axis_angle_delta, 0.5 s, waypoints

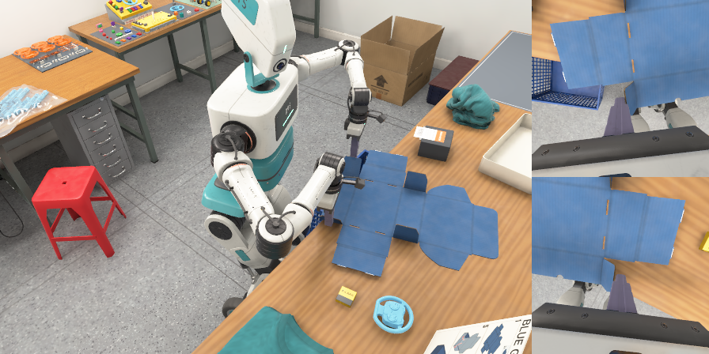R 334 -145 63, 0 6 -100, -1 -100 -6, 0. L 336 207 62, 0 -6 -100, -1 -100 6, 0. Base. Camera 517 -1008 1058, -31 67 -67, 93 37 -6

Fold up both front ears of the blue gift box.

right position: 0.2 6.3 -0.1; rotation: 1.00 0.01 0.02 5.5
left position: 0.0 -6.3 -0.1; rotation: -1.00 0.06 0.03 5.4; gripper: 0.0
base: 0.0 0.0 0.0
